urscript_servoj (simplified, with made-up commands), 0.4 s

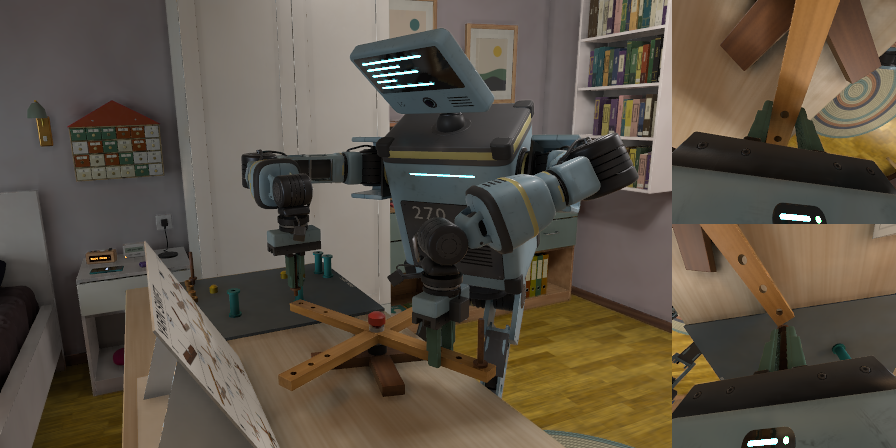R joints 117 43 -94 103 -88 89 1, 497 -209 113, -1 -2 -100, 86 -51 0, 9. L joints 127 25 -120 82 -74 68 -49, 570 168 60, 0 1 -100, -99 17 0, 32. Torso joints 429. Base. Camera 1341 469 482, -81 -54 -22, -55 84 -3
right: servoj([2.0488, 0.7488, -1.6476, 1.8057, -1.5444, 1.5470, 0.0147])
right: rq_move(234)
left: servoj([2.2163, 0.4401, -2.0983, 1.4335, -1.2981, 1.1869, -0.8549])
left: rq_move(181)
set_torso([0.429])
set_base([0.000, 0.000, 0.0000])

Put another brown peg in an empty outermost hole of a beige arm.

right: servoj([2.0421, 0.7417, -1.6484, 1.8010, -1.5494, 1.5392, 0.0172])
right: rq_move(255)
left: servoj([2.2076, 0.4374, -2.0906, 1.4128, -1.2888, 1.1911, -0.8857])
left: rq_move(202)
